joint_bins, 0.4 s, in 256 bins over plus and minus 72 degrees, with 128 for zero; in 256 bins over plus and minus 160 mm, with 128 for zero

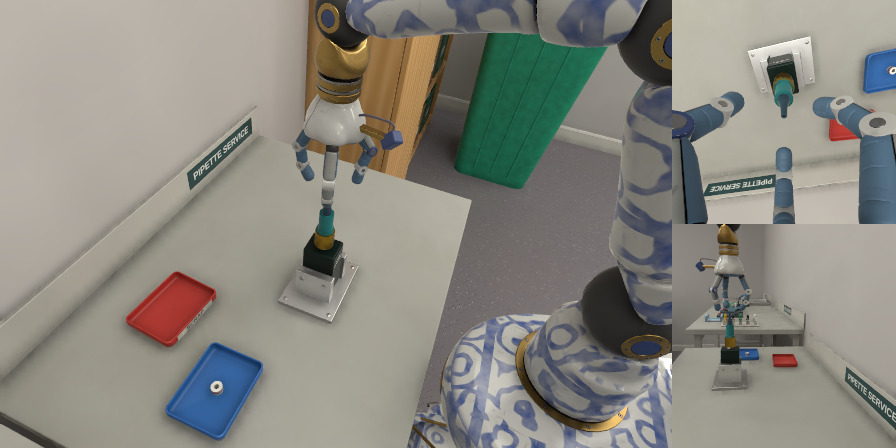R joints -9 16 -22 95 7 71 -63, 492 -70 1018, 0 1 -100, 67 74 1, 68, tips 0 -49 147, 33 19 147, -33 19 147. Torso joints 468. Base. Camera 319 432 1433, 21 -69 -69, -93 -37 9

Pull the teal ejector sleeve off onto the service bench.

128 128 128 128 128 128 128 83 128 138 128 125 126 128 131 126 128 128 128 128 128
